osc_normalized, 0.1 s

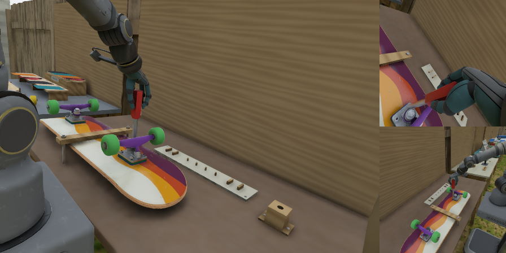R 408 153 234, -1 0 -100, 97 25 -1, 23, tips 12 22 104, 18 56 105, 3 57 105. Base. Camera 33 -398 377, 72 64 -28, 68 -72 14

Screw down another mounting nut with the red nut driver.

[-0.008, 0.002, 0.000, 0.003, 0.014, -0.325, 0.80, 0.000, 0.000, 0.000, 0.000, 0.000, 0.000, 0.000, 0.000, 0.000, 0.000, 0.000, 0.000]
